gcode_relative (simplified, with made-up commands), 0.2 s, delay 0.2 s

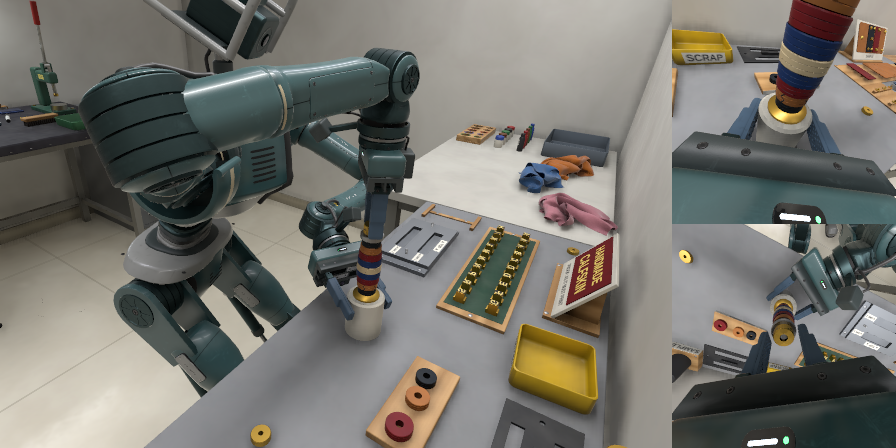R 363 -216 206, 0 1 -100, -27 96 1, 39. L 367 -221 56, 61 -73 -30, -77 -64 1, 61. Base. Camera 412 -758 478, -17 87 -46, 98 22 5

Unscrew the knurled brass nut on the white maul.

T1 G91 G1 X0.2 Y-0.1 Z0.1 A0.0 B0.0 C-24.1 S38.6
T2 G91 G1 X0.0 Y0.0 Z0.0 A0.0 B0.0 C0.0 S51.4
